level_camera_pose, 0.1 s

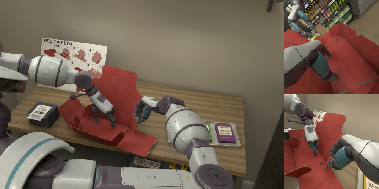R 3 940 1106, -44 90 8, -19 -18 96, 19, tips 21 38 153, 30 78 154, 9 77 154. L -175 1031 1173, 2 100 7, -89 -1 45, 53, tips 21 -8 154, 21 -108 155, 9 -54 92. Base. Camera 1057, 1 59 81, 100 -2 0
R501735526456590508481482596019t500500500i500500500m500500500 L456758543502600507411499545053t500500500i500500500m500500500 B500500500

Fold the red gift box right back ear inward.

R501734526447584509493485599020i499500500m499502500 L458761547499600500411499545053i500499500
